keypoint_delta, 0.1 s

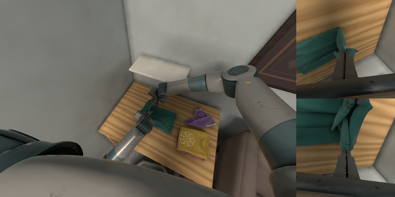R 36 735 512, -22 91 35, -85 -36 39, 3. L -25 734 383, -2 77 64, -85 -36 39, 3. Base. Head 14 54. Camera 868, 0 81 58, 100 0 0

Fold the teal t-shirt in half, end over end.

R531505487491497504499500501 L531504487499499500491497504 B500500500 E501500
